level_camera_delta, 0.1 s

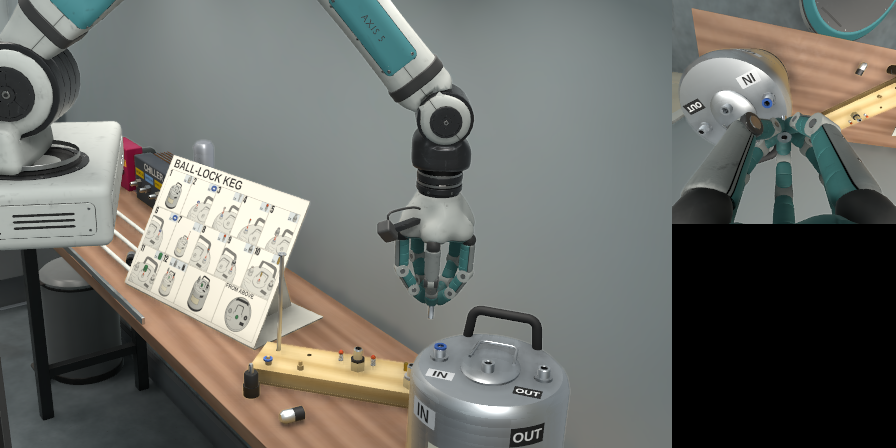R 142 539 1129, 0 100 0, 18 0 98, 6, tips 0 -10 145, 10 -3 145, 7 9 145, -7 9 146, -11 -3 146. Base. Camera 859, 1 36 93, 100 -2 0

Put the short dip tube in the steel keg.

R510489480500500500494t500504499i496502498m499499499r503495497l501500499
